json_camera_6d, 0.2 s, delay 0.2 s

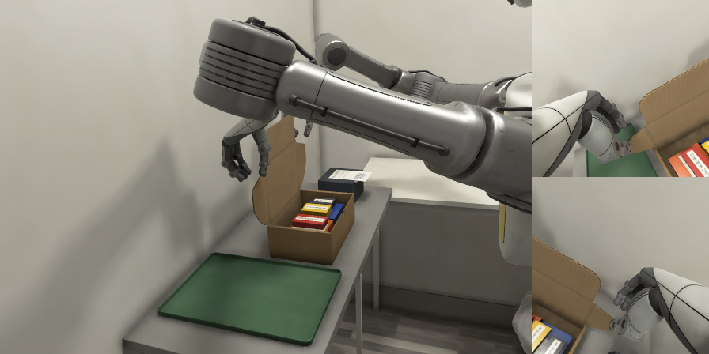R 94 -124 1256, 10 98 18, -90 1 43, 24, tips 15 31 134, 25 71 135, 6 71 136, -11 71 131. L -27 -14 995, 22 88 42, 91 -3 -42, 24, tips 15 -31 134, 25 -71 135, 6 -71 135, -11 -71 132. Base. Camera 565, -9 -94 -34
{"right": {"position": [0.094, -0.124, 1.256], "rotation": [-0.414, 0.211, -0.885, -0.904, 0.015, 0.427], "gripper": 0.024, "thumb": [0.015, 0.031, 0.134], "index": [0.025, 0.071, 0.135], "middle": [0.006, 0.071, 0.136], "ring": [-0.011, 0.071, 0.131]}, "left": {"position": [-0.027, -0.014, 0.995], "rotation": [0.357, -0.474, 0.805, 0.908, -0.025, -0.418], "gripper": 0.024, "thumb": [0.015, -0.031, 0.134], "index": [0.025, -0.071, 0.135], "middle": [0.006, -0.071, 0.135], "ring": [-0.011, -0.071, 0.132]}, "base": [0.000, 0.000, 0.000]}

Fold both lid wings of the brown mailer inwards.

{"right": {"position": [0.097, -0.091, 1.263], "rotation": [-0.414, 0.214, -0.885, -0.903, 0.025, 0.429], "gripper": 0.024, "thumb": [0.015, 0.030, 0.134], "index": [0.025, 0.071, 0.135], "middle": [0.006, 0.071, 0.135], "ring": [-0.011, 0.072, 0.131]}, "left": {"position": [-0.021, 0.013, 1.009], "rotation": [0.356, -0.473, 0.806, 0.909, -0.026, -0.417], "gripper": 0.023, "thumb": [0.015, -0.031, 0.134], "index": [0.025, -0.071, 0.135], "middle": [0.006, -0.071, 0.135], "ring": [-0.011, -0.072, 0.131]}, "base": [0.000, 0.000, 0.000]}
